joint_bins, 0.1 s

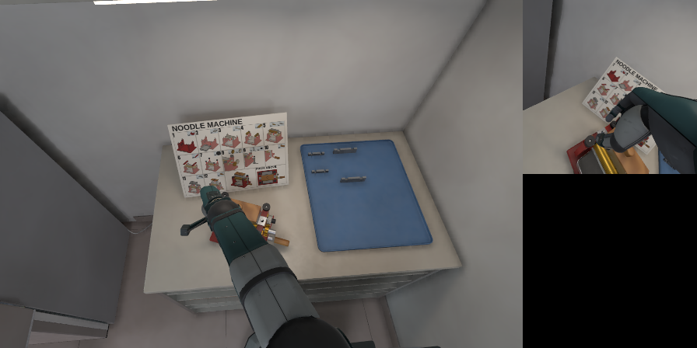R joints 70 15 117 8 17, 272 -499 249, 19 0 -98, 13 -99 3, 15, tips 15 26 124, 15 68 125, 7 43 74. Torso joints 657. Base. Camera 152 -139 1012, -5 -53 -85, -100 9 0

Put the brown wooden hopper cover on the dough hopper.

done
